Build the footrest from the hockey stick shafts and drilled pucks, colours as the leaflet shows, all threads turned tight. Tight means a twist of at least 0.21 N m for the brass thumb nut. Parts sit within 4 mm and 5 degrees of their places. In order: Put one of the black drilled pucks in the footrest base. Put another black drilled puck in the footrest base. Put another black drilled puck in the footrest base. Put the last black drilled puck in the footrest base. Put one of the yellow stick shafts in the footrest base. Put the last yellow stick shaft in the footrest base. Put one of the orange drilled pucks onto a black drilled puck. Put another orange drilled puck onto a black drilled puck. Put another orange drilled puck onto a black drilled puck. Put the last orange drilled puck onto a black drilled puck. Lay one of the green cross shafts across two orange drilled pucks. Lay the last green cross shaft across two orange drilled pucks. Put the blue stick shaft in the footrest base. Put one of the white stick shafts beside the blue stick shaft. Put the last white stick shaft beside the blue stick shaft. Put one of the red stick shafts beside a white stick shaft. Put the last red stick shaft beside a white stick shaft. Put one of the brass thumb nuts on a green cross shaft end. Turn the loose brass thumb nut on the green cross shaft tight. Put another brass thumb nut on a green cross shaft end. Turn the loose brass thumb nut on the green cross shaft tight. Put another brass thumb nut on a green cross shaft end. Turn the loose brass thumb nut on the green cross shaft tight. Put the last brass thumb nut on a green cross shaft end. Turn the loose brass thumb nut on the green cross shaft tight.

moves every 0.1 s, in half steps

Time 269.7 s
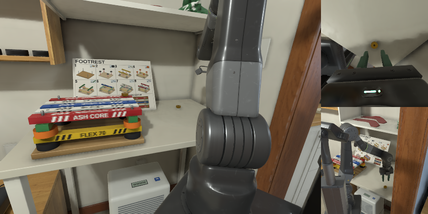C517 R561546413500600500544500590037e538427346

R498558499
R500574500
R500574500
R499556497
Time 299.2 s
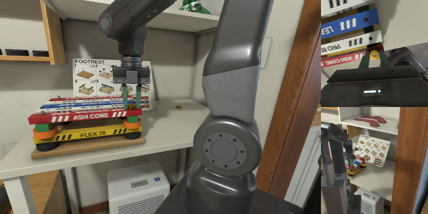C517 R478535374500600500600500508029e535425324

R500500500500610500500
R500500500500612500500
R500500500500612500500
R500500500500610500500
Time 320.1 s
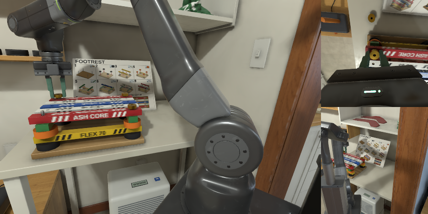C517 R404534396500600500593500537027e477445348

R503498499500616500500
R503498499500616500500
R503498499500616500500
R503498499500616500500
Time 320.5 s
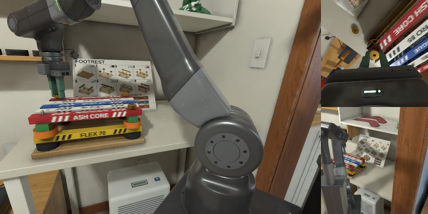C517 R404534396500600500588500452027e477445348

R503498499500616500500
R503498499500616500500
R503498499500616500500
R503498499500606500500
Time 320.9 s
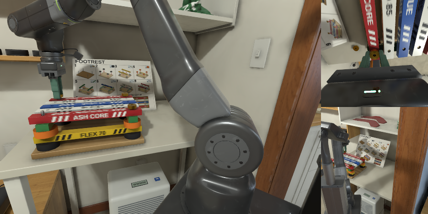C517 R404534396500600500518500402027e477445348

R503498499500566500500
R503498499500524500500
hold
hold
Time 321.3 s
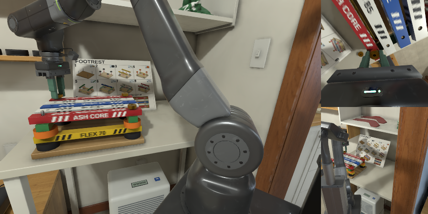C517 R404534396500600500489500401027e477445348

hold
hold
hold
R503500497
hold
hold
R503498499
hold
hold
hold
R503498499500500500511
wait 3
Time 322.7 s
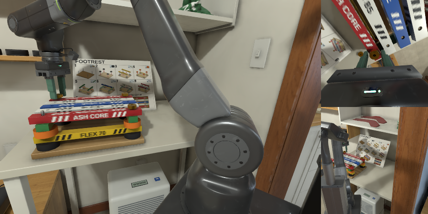C517 R404534396500600500489500401038e477445348

hold
hold
R503500499500482500500
R503500499500438500500
R503498499500404500500
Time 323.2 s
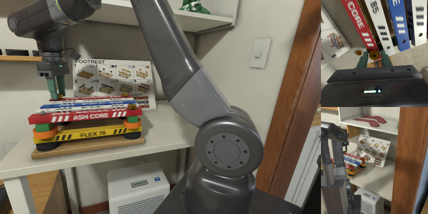C517 R404534396500600500510500401038e477445348

R503498499500392500500
R503498499500390500500
R501498498500390500500
R501498498500390500500
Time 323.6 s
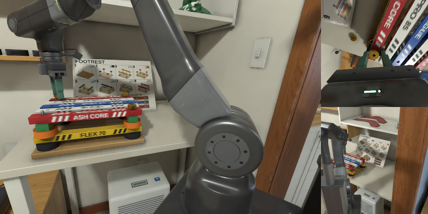C517 R404534396500600500580500440038e477445348

R503500499500388500500
R503500499500388500500
R503498499500390500500
R502498501500390500500
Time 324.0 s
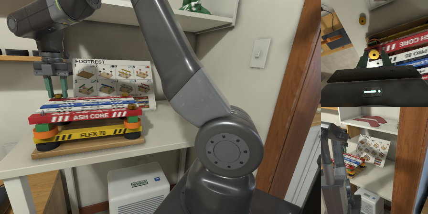C517 R404534396500600500598500521038e478445348

R502498501500390500500
R503498499500390500500
R503498499500388500500
R503498499500388500500
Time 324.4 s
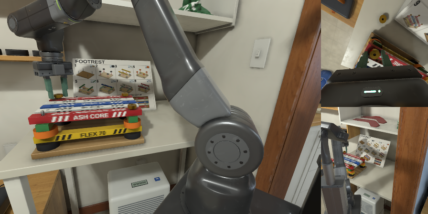C517 R404534396500600500549500587038e478445348

R502500501500390500500
R503500499500390500500
R503498499500390500500
R503498499500390500500
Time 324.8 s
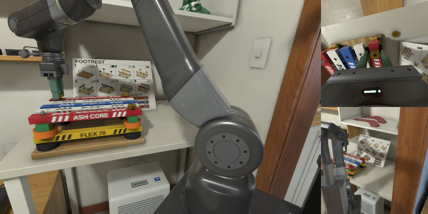C517 R404534396500600500468500595038e478445348

R502498501500390500500
R500498500500390500500
R501498498500388500500
R503498499502388501500
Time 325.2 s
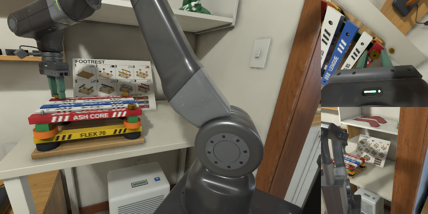C517 R404534396500600499408500538038e477445348

R503498499502390501500
R503498499500390500500
R503500499500390500500
R502500501500406500500
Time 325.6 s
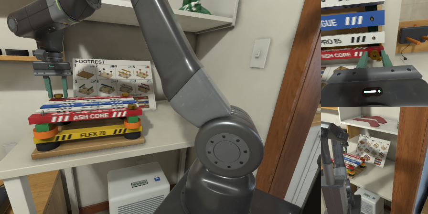C517 R404534396500600500410500456038e477445348

R502498501500450500500
R503498499500486500500
hold
hold
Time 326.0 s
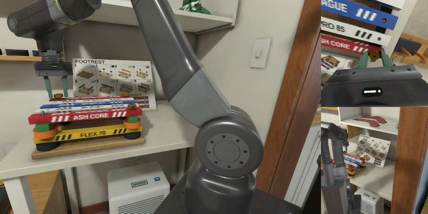C517 R404534396500600500422500437038e477445348

R502498501500502500462
hold
hold
hold
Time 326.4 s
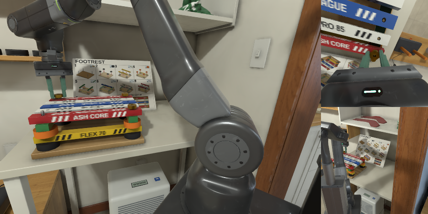C517 R404534396500600500422500438027e477445348

hold
hold
R503498499500516500500
R503498499500560500500
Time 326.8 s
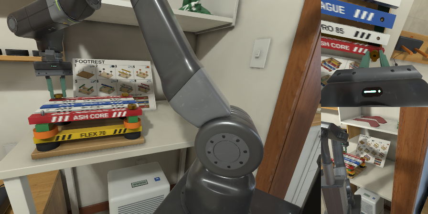C517 R404534396500600500415500447027e477445348

R503498499500596500500
R503498499500608500500
R503498499500610500500
R503498499500612500500
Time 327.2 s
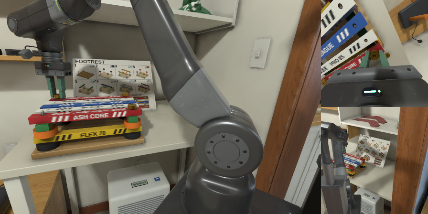C517 R404534396500600500403500526027e477445348

R504498500500612500500
R504498500500610500500
R505498498500610500500
R505498498500612500500
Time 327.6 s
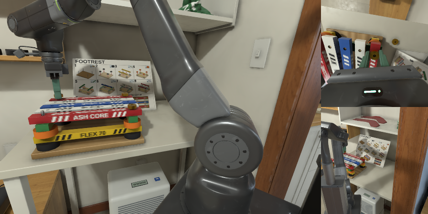C517 R404534396500600500456500590027e477445348

R505498498500612500500
R505498498500610500500
R505498498500610500500
R506498496500610500500
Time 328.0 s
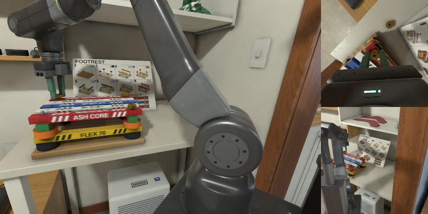C517 R404534396499600500538500593027e477445348

R506498496500612500500
R506498496498612499500
R506498496498610499500
R506498496498610499500
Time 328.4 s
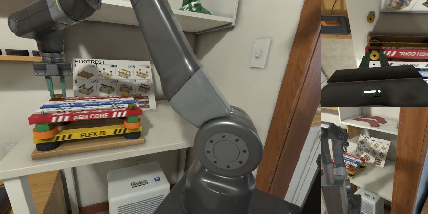C517 R404534397499600500594500533027e478445348

R504498495498610499500
R504498495498610499500
R504498495498612499500
R504498495500612500500
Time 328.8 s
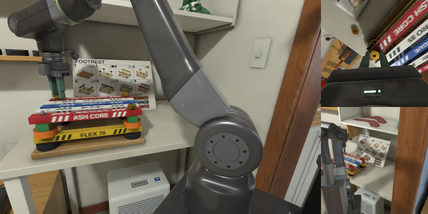C517 R404535396500600501587500451027e477445348

R502498494500610500500
R502498494499610502500
R502498494499610502500
R502498496500610500500
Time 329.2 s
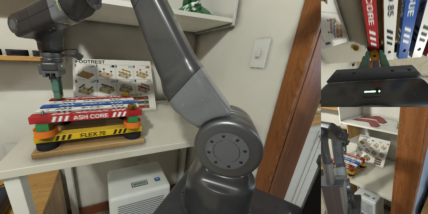C517 R404535396500600500522500402027e478445348

R502498496500594500500
R502498496499550502500
R502498496500514500500
hold
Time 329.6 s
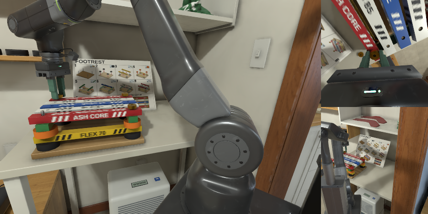C517 R404535396500600500488500401027e477445348

hold
R503498499500500500500
hold
hold
hold
R501498498500500500511
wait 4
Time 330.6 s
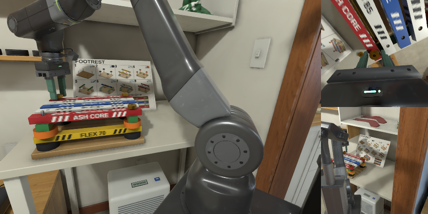C517 R404535396500600500488500401038e477445348

hold
R503498499500488500500
R503498499500446500500
R503500499499408502500
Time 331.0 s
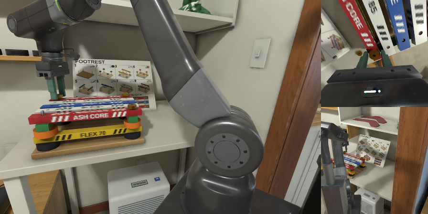C517 R404534396500600500506500400038e477445348

R503500499499392502500
R503498499500390500500
R503498499500390500500
R502498501500390500500
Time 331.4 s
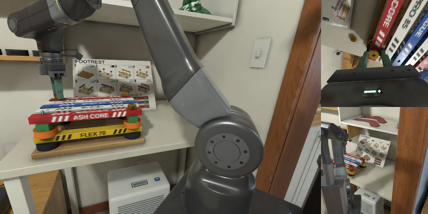C517 R404535396500600500578500437038e478445348

R502498501500390500500
R503500499500388500500
R501500498500388500500
R501498498500390500500
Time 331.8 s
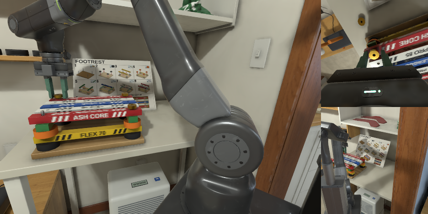C517 R404535396500600500599500517038e477445348

R503498499500390500500
R503498499500390500500
R502498501500390500500
R502498501500388500500
